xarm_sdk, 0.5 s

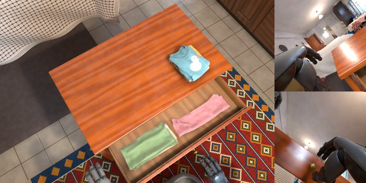R 246 -178 690, 97 2 -26, 26 2 97, 45, tips 17 16 124, 26 77 125, 6 78 125, -15 78 121. L 437 244 869, 57 4 -82, -82 -6 -58, 79, tips 16 1 123, 28 -94 125, 6 -95 125, -17 -94 121. Base. Camera 348 119 1834, 31 -18 -93, -53 -85 -1
right.set_servo_cartesian([246.3, -177.6, 690.2, 105.0, 0.5, 91.4])
right.set_gripper_position(397)
right.move_thumb(16.5, 16.1, 123.6)
right.move_index(26.3, 77.3, 125.0)
right.move_middle(5.6, 77.6, 125.0)
right.move_ring(-15.3, 77.8, 121.2)
left.set_servo_cartesian([436.6, 243.7, 868.9, -144.8, 0.1, -85.8])
left.set_gripper_position(700)
left.move_thumb(16.3, 1.1, 123.5)
left.move_index(27.9, -94.3, 124.9)
left.move_middle(5.6, -94.7, 124.6)
left.move_ring(-16.8, -94.4, 121.5)
base.move(0.0, 0.0, 0.0)

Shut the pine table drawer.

right.set_servo_cartesian([253.5, -177.7, 685.8, 104.9, 0.5, 91.4])
right.set_gripper_position(400)
right.move_thumb(16.7, 16.0, 123.6)
right.move_index(26.2, 77.5, 125.0)
right.move_middle(5.6, 77.7, 125.0)
right.move_ring(-15.2, 77.7, 121.2)
left.set_servo_cartesian([436.6, 243.8, 868.2, -144.8, 0.1, -85.8])
left.set_gripper_position(701)
left.move_thumb(16.5, 1.1, 123.5)
left.move_index(27.5, -93.6, 124.9)
left.move_middle(5.6, -94.9, 124.6)
left.move_ring(-16.4, -93.8, 121.4)
base.move(-0.1, 0.0, 0.0)
